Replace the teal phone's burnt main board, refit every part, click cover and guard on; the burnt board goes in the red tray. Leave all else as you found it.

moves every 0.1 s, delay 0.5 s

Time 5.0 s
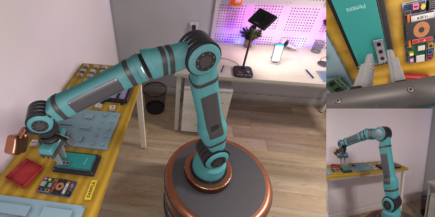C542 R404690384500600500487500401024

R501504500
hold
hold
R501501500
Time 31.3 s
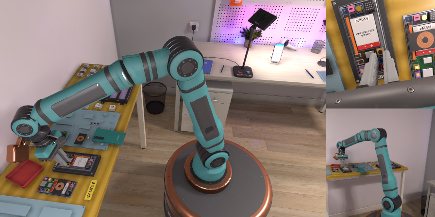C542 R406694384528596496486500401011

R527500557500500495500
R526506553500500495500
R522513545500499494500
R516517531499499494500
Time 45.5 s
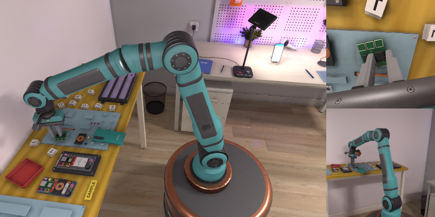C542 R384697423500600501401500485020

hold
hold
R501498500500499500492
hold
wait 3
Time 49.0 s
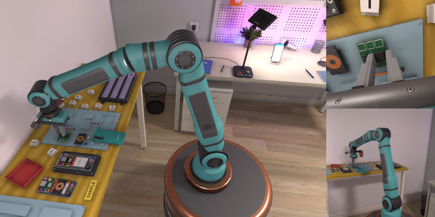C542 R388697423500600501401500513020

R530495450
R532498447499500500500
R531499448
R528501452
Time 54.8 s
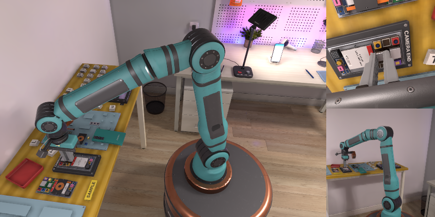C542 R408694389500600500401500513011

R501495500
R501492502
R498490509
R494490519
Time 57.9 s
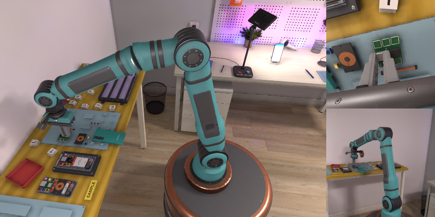C542 R394696422500600500401500513011

R501498501
R501496500
R501494500
R501494500
R501494501
hold
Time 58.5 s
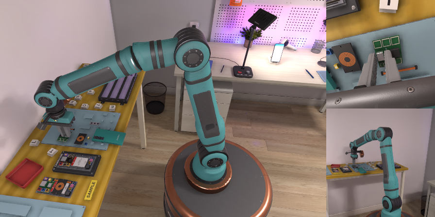C542 R394696422500600500401500513015

R501496501
hold
R501498500500500501485
hold
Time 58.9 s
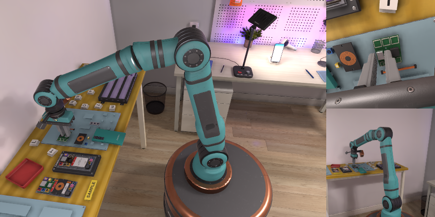C542 R394695422500600500401500513015

hold
hold
R501501501
R501504501
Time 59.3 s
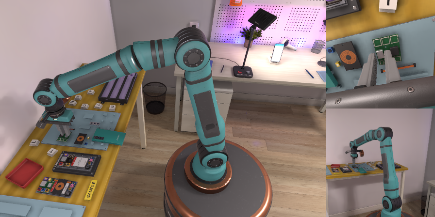C542 R394694422500600500401500513014

R502507501
R501507500
R501507500
R501507500
R501509500
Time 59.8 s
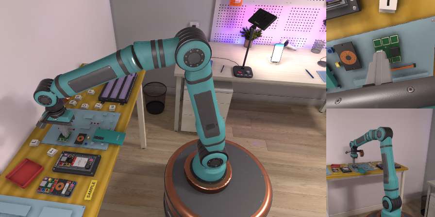C542 R394695422500600500401500513000

R501513500
R501514500
R501515500
hold
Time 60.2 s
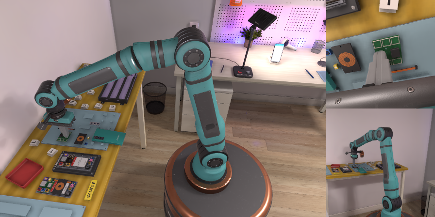C542 R394697422500600500401500513000

hold
R501507500
R501501500
R501498500
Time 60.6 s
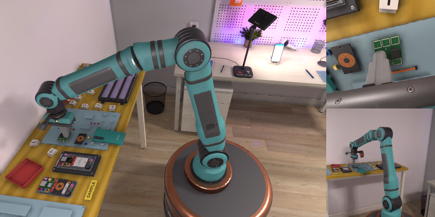C542 R394697422499600500401499513000

R501496500
R501492500
R502487499
R503483493
R505482485
R508485470
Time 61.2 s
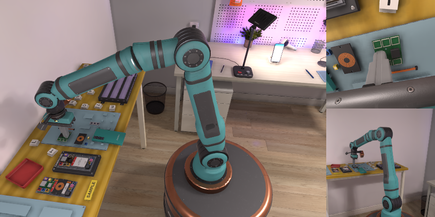C542 R394697422500600500401500513000

R510489457500500500521
R512493446
R513497441
R513500444
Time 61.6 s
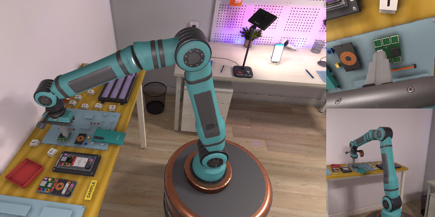C542 R394694421500600500401500513000

R512503451
R509505464
R507507476
R504505487
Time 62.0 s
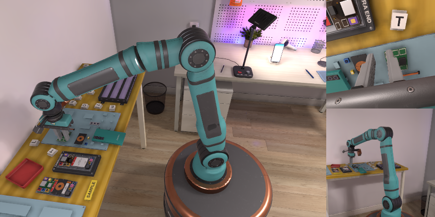C542 R397691410500600501401500513021

hold
hold
hold
R501499500
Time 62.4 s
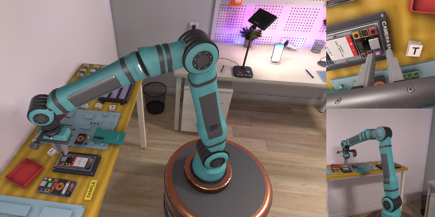C542 R401692394500600501401499513021

hold
hold
R501501500
R501503500
R501505500
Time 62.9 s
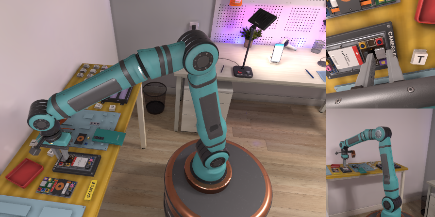C542 R402693390500600500401500513021

R501506501
R501505501
R501504501
hold
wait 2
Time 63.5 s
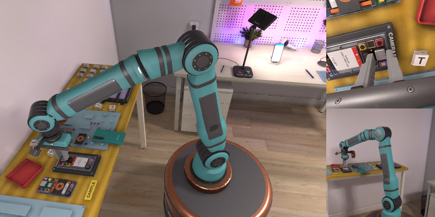C542 R402694390500600500401500513021

hold
R501499500500500500493
hold
hold
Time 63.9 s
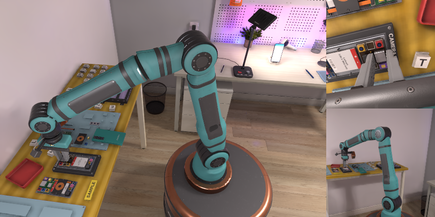C542 R401696390500600500401500513021

hold
R501498501
R501498501500500500495
R501497501
hold
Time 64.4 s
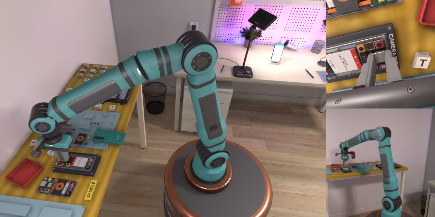C542 R401696390500600500401500513017

R501496500
hold
R501496500
hold
R501496501
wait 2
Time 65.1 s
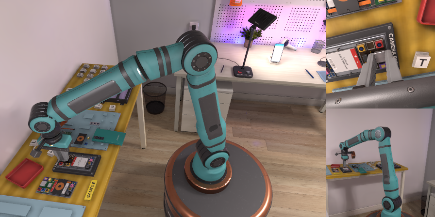C542 R401696390500600500401500513017

R501497500
R501497500
R501496500
hold
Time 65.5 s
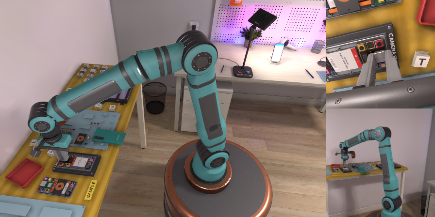C542 R401695390500600500401500513017

hold
hold
hold
R502495501
R501492502
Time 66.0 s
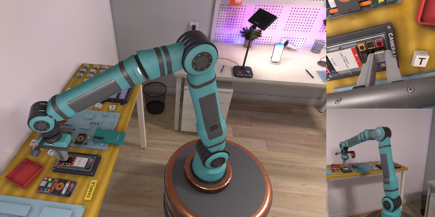C542 R401695390500600500401500513017

R498489508
R494488518
R488490533
R483493546
R479496558
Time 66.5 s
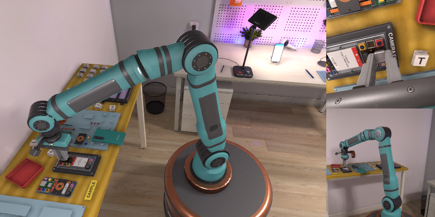C542 R402694390500600500401500513017

R476498564
R477502562
R481506554
R486511539
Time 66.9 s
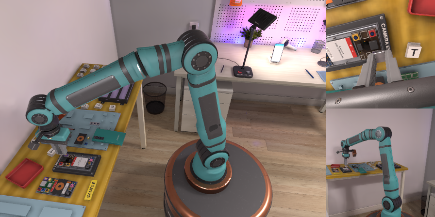C542 R399691396500600500401500513017

R492512525
R496510513
hold
hold
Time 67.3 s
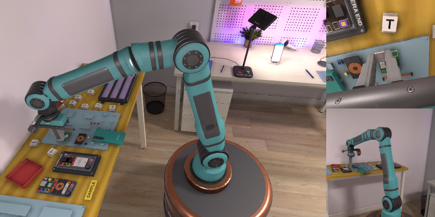C542 R391691415500600500401500513017

hold
hold
R501499500
R500499499
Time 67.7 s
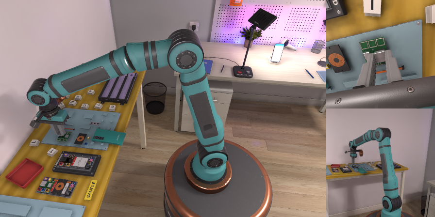C542 R388695423500600500401500513017

R500500499
hold
R501501500
R501501501
R501501501
R501501501
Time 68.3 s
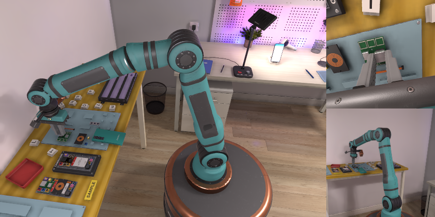C542 R388695423500600500401500513017

hold
hold
hold
hold
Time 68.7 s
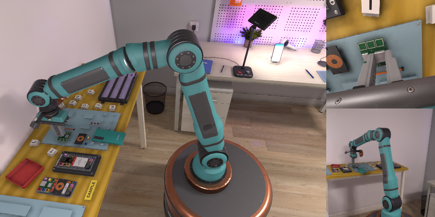C542 R388696423500600500401500513017

R501499500500499500510
R501499500500499500504
R501498500
R501495501
R501493501
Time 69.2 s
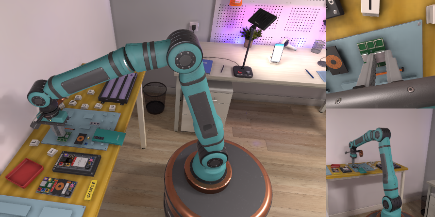C542 R388697423500600500401500513017

R501492501
hold
R501496500
R501497500
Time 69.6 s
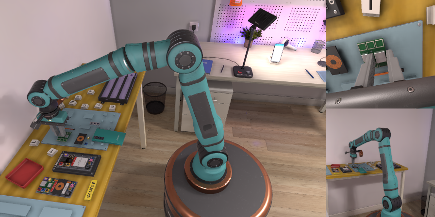C542 R388697423500600501401500512021

R501498500500500500479
hold
hold
hold
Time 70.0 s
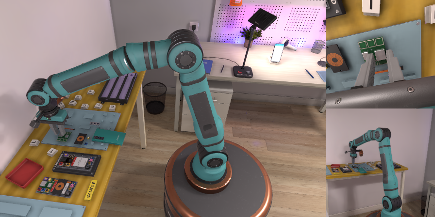C542 R388695423500600501401500512021

R501500501
R501504501
R501506501
R501507501
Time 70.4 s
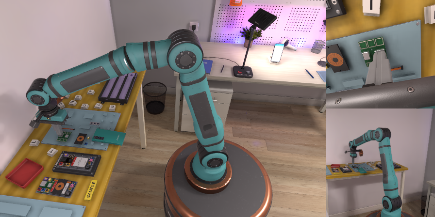C542 R388695423500600501401500512000

R501507500
R502508500
R501510500
R502513500
R502514500
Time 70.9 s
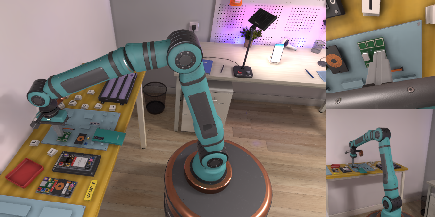C542 R388696423500600501401500512000

R502515500
hold
hold
R502507500
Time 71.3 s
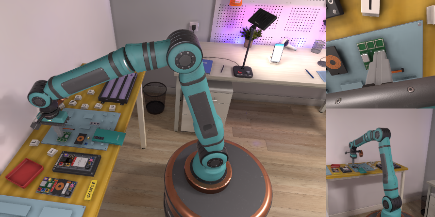C542 R388697423500600501401500512000

R502501500
R502498500
R502496500
R502492500
R502487499
R503483494
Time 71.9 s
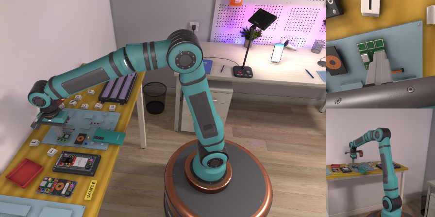C542 R388697423499600500401499512000

R505482486
R509485473
R514488461499500500515
R517493450
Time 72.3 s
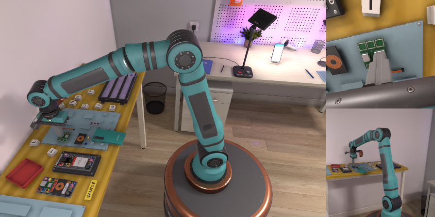C542 R388696423500600501401500512000

R518496445
R519498442
R519499442500501500500
R518501448
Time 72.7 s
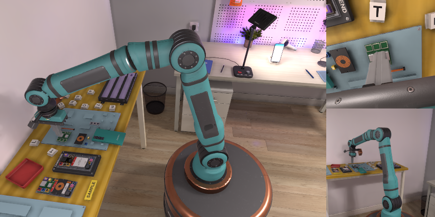C542 R389691418500600501401500512000

R515504455
R511506468
R508507478
R505505488
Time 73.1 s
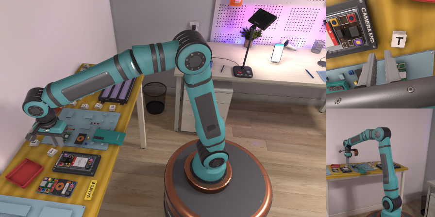C542 R395690401500600500401500512015

hold
hold
hold
R501501500
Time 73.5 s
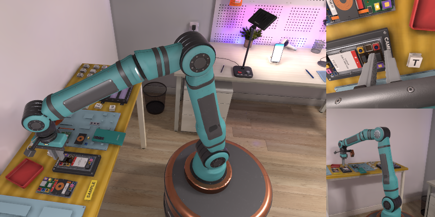C542 R399692387500600501401500513015

R501503500
R501506500
R501506501
R501505501
R501504501
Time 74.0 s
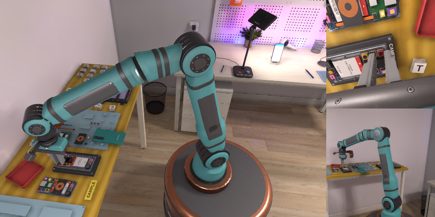C542 R400693385500600500401500513015

hold
hold
hold
hold
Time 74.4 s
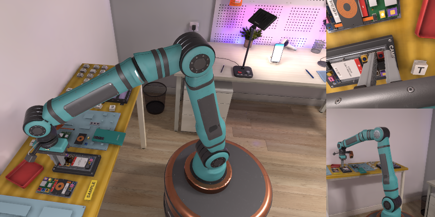C542 R400695385500600500401500513015

R501498500500500501494
hold
hold
hold
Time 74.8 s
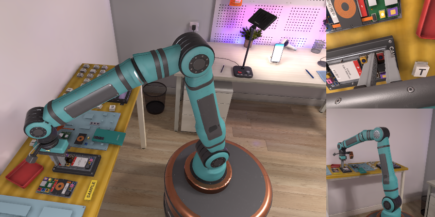C542 R400697385500600500401500513015

R501499501497500504497
R501499501492500510500
R502498501490500513500
R501497501
R501495501
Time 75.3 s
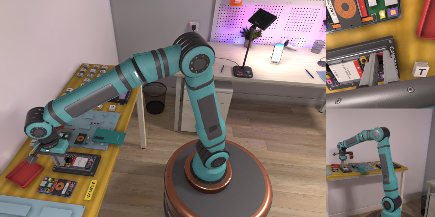C542 R400696385500600500401500513011

R500494500
R501493500
hold
hold
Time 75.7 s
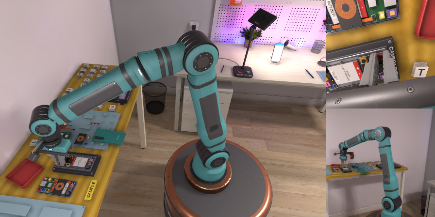C542 R400696385492600494401493513010

hold
hold
R501495501
R501492502
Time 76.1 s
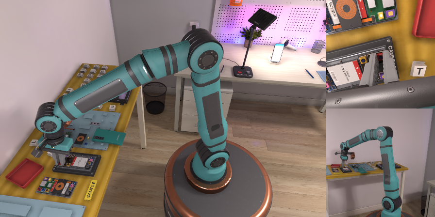C542 R400695385488599491402489514010

R498489509501500499500
R495488517502500498500
R488489532503500496500
R482491545503500496500
R477495558503500496500
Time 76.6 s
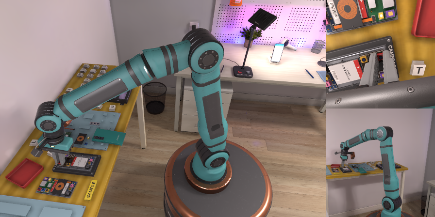C542 R400694385488599491402489514010

R475498564503500496500
R477502561503500496500
R480507553504500496500
R486512538504500496500
